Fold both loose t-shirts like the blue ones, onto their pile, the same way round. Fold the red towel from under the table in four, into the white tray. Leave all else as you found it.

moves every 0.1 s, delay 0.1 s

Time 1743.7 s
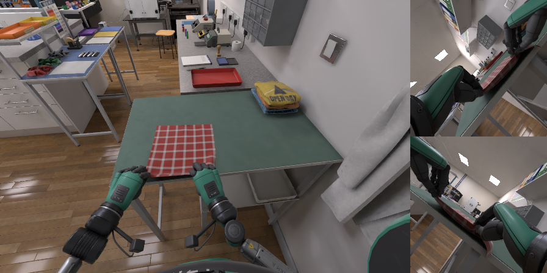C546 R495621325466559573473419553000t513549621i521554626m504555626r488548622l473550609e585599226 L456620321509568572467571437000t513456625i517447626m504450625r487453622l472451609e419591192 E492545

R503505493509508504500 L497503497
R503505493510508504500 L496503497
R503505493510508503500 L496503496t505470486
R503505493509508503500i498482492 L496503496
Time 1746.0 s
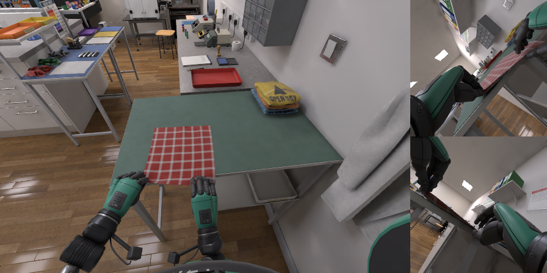C546 R497628319484534593494406534022t515529624i521566626m504565625r487564622l472566609e579602236 L454623318508568572467571437000t513456625i517447626m504450625r487453622l472451609e420589189 E492545

R512501502t499500500r500503499
R514500502
R515500502
R515500502t500501500
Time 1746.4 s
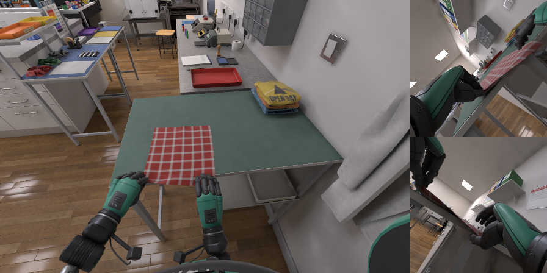C546 R501628319484534593494406534035t515521624i521571625m504571625r487571621l473574609e583601237 L454623318508568572467571437000t513456625i517447626m504450625r487453622l472451609e420589189 E492545

R516500502
R515500502
R515500502
R511500502
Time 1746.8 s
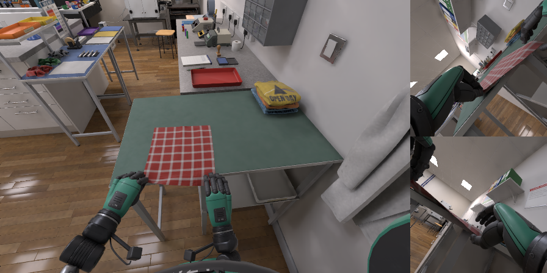C546 R507628320484535592494406534034t515522624i521571625m504571625r487572621l473574609e588599237 L454623318508568572467571437000t513456625i517447626m504450625r487453622l472451609e420589189 E492545

hold
hold
hold
Rt500502500i500498500m500498500r500498500l500497500
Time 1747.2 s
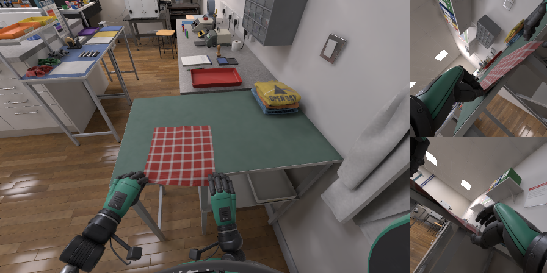C546 R510628321484534593494406534034t515522624i521571625m504571625r487572621l473574609e590598237 L454623318508568572467571437000t513456625i517447626m504450625r487453622l472451609e420589189 E492545

Rt500504499i500499500m500500501r500496500l500495500
Rt500500501i500501500r500499500l500499500
Rt500501500i500501500m500500501r500498500l500498500
Rt501507499i500497500m500497499r500497500l500497500
Rt500501500i500498501m500498500r500501500l500501500
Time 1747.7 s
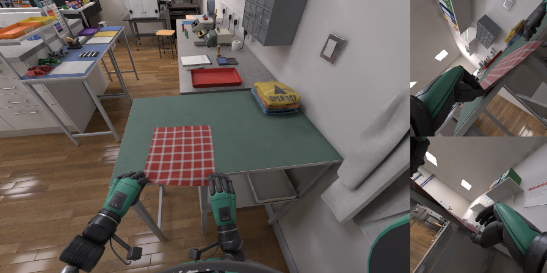C546 R510628321484534593494406534029t515526624i521570625m504570626r487568621l473570609e590598237 L454623318508568572467571437000t513456625i517447626m504450625r487453622l472451609e420589189 E492545

R499499500t500503499i500499500m500498499r500498500l500498500
Rt499498501r500500501l500500499
Rt500501500i500498500r500497500l500497500
Rt501507499i500495500m500498500r500496500l500497500
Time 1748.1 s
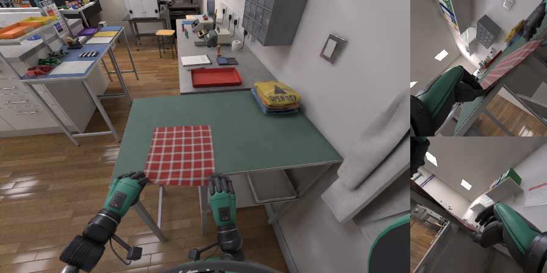C546 R510628321484534593494406534027t515527624i521569625m504568625r487567622l473569609e590598237 L454623318508568572467571437000t513456625i517447626m504450625r487453622l472451609e420589189 E492545

Rt501514496i500492498m500496499l500497500
Rt500498500i500499500m500499500r500502500l500502500
Rt499499500i500499500r500498500l500498500
R499500500t499492502i500504501r500501500l500500501
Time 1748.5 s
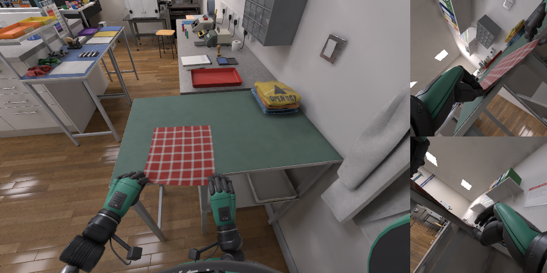C546 R510628321484534593494406534017t516533623i521564625m504566624r487565622l473567609e590598237 L454623318508568572467571437000t513456625i517447626m504450625r487453622l472451609e420589189 E492545

Rt500498501i500501500r500497500l500497500
Rt501505499i500497499m500498500r500498500l500498500
Rt501513496i500493498m500497499
Rt501514496i500492498m500496499l500499500
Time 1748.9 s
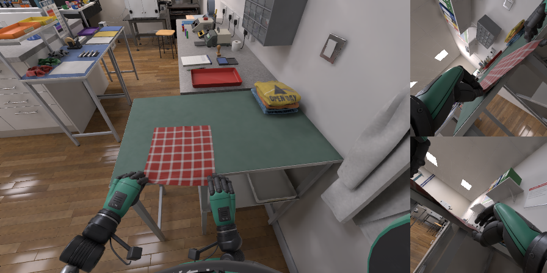C546 R510628321484534593494406534017t516533623i521564624m504566625r487562622l472564609e590599237 L454623318508568572467571437000t513456625i517447626m504450625r487453622l472451609e420589189 E492545

Rt499494502i500502502m500499501r500502500l500502500
Rt499494503i500504502m500501501r500499500l500499500
Rt499490503r500499500l500499500
Rt500498501i500499500m500500501r500498500l500498500
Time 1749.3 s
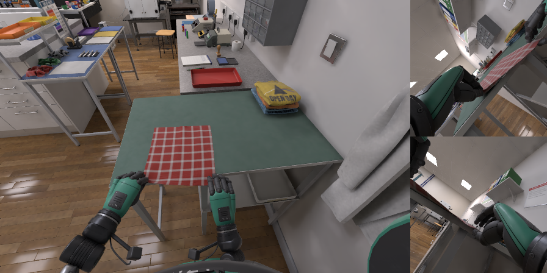C546 R510628321484534593494406534016t515532624i521563625m504565625r487562622l472563609e590599237 L454623318508568572467571437000t513456625i517447626m504450625r487453622l472451609e420589189 E492545

Rt501505499i500496499m500498500r500496500l500496500
R499500500t500502500i500497500m500497500r500498500l500498500
Rt500502500i500499500m500499500r500497500l500497500
Rt501509498i500496499m500497499
Rt500500501i500499500m500497500r500501500l500501500
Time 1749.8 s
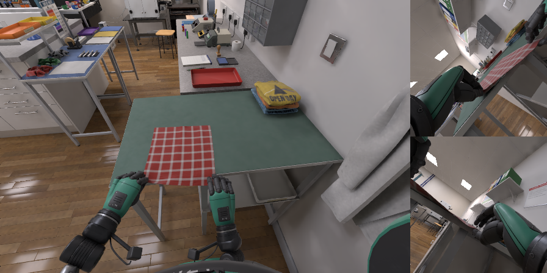C546 R509628321484534593494406534011t515535624i521560625m504562625r487559622l472561609e590599237 L454623318508568572467571437000t513456625i517447626m504450625r487453622l472451609e420589189 E492545

Rt500503499i500498499m500498499r500498500l500498500
Rt499495501i500502501m500500501r500499500l500499500
Rt500498500r500498500l500498500
R499500500t500505499i500498500m500498500r500498500l501498500
Rt501515495i500493497m500496498
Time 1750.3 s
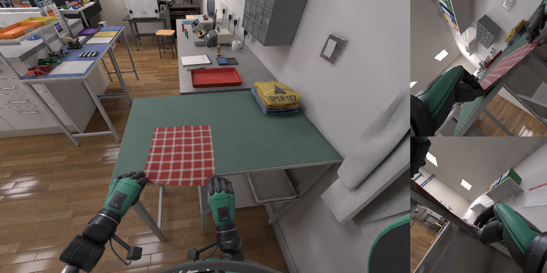C546 R509628321484534593494406534009t515536624i521560625m504561626r487557622l472559609e589599237 L454623318508568572467571437000t513456625i517447626m504450625r487453622l472451609e420589189 E492545

Rt500497501i500500501m500499500r500501500l500501500
Rt500496501i500502500r500499500l500499500
Rt500501500i500498500m500499500r500498500
Rt501510497i500494498m500497499l500498500
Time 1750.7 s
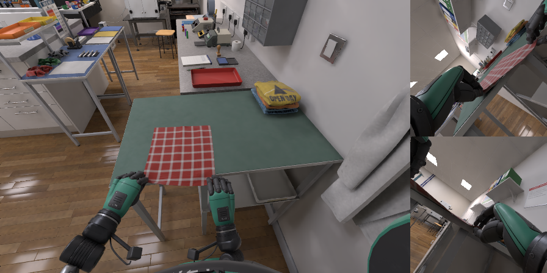C546 R509628321484534593494406534004t515539623i521558625m504559625r487556622l472558609e589599237 L454623318508568572467571437000t513456625i517447626m504450625r487453622l472451609e420589189 E492545

Rt500497501i500502501m500499500r500501500l500500499
Rt500496501i500502500r500501500l500501500
Rt500501500i500499500m500499500r500499500l500499500
Rt500507498i500495499m500498499l500498500
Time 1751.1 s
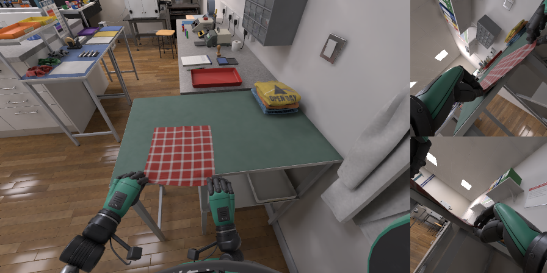C546 R509628321484534593494406534003t516539623i521558625m504557625r487555622l472557609e589599237 L454623318508568572467571437000t513456625i517447626m504450625r487453622l472451609e420589189 E492545

Rt501511496i500494498m500497498r500498500
Rt499498502i500499501m500498501r500496500l500497500
R499499499t499495502i500501501m500497501r500494500l500495500
Ri500501500m500497501
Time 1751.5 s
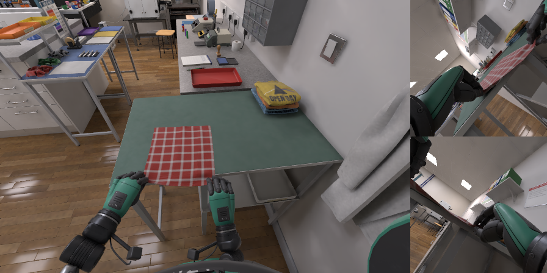C546 R509628321484534593494406534000t516542623i521556625m504555624r487552622l472554609e589599237 L454623318508568572467571437000t513456625i517447626m504450625r487453622l472451609e420589189 E492545

R500500500m500495500l500496500
Rm500495500
Rm500495500
Rt501511497i499495499m500498499r500501500l501502500
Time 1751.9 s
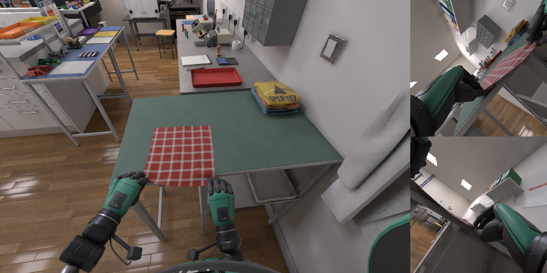C546 R509628321484534593494406534001t515538625i521557625m504550626r487548622l472549609e589599237 L454623318508568572467571437000t513456625i517447626m504450625r487453622l472451609e420589189 E492545

Rt503522492i499490497m501496497l501501500
Rt504530486i499486494m501494495
Rt503527487m501492495
Rr500499500
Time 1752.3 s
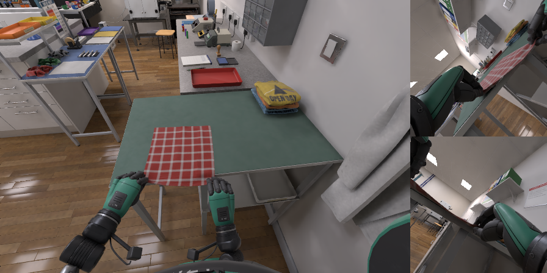C546 R509628321484534593494406534000t516542624i521555625m504551625r487548622l473550609e589599237 L454623318508568572467571437000t513456625i517447626m504450625r487453622l472451609e420589189 E492545

Ri499487495
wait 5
R500492503497500499500 L500495503498500501500
R500484505494499498500 L500490505496500502500
R500482506493499497500 L499488506496500502500
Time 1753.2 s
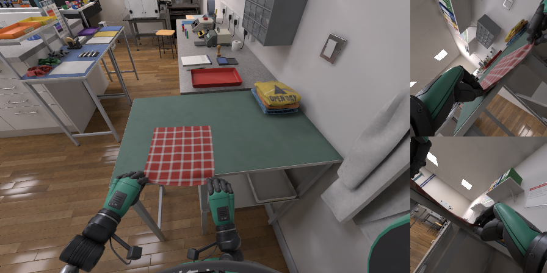C546 R509627321484536592494407535000t516543624i521555625m504550625r487547622l473550609e590598237 L454622318508569572467570436000t513455625i517446626m504450625r487453622l472451609e419589190 E492545

R500483506493499497500 L499488507496500502500
R500482507493499498500 L500488507496500502500
R499482507493498498500 L500488507495500502500
R499485509492498498500 L500488508494500503500
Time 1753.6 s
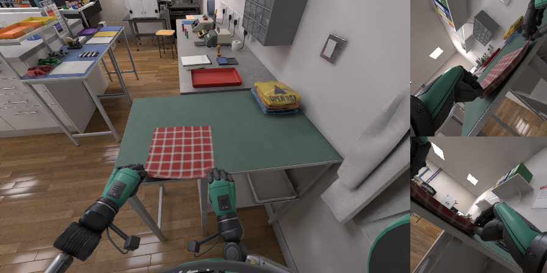C546 R509620324484546587490411545000t516543623i521555625m504550625r487547622l473550609e594596236 L454617321505574567465564432000t513455625i517446626m504450625r487453622l472451609e413588194 E492545

R500487511491499497500 L500489511494500504500
R500488512490499497500 L500489513494500503500
R500489513490498497500 L500489513494500503500
R500489513490498497500 L500489512493500503500
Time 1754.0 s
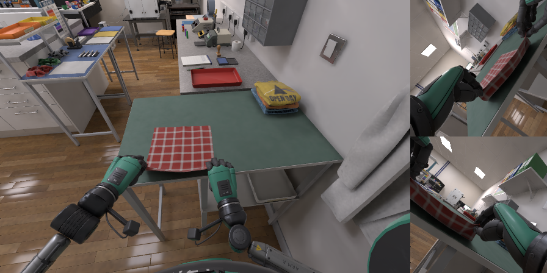C546 R509614329484560578484420558000t516543623i521555625m504550625r487547622l473550609e595596236 L453612326501581559462555426000t513455625i517446626m504450626r487453622l472451609e404587206 E492545

R500488513490498497500 L500489512493500504500
R499488513491498497500 L500489512494501504500
R499489512490499496500 L499489513494501503500
R500491515490499496500 L499492515493500503500
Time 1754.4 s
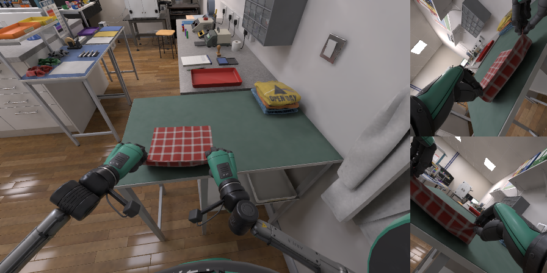C546 R508610333485570570479429567000t516543623i521555625m504550625r487547622l473550609e595596240 L453608330497585552459547421000t513455625i517446626m504450626r487453622l472451609e400586214 E492545

R499493517490498497500 L500494517493500503500
R499495518490498497500 L500494518494500503500
R500494518490498497500 L499494518494500503500
R500494518489498497500 L499495518494500504500
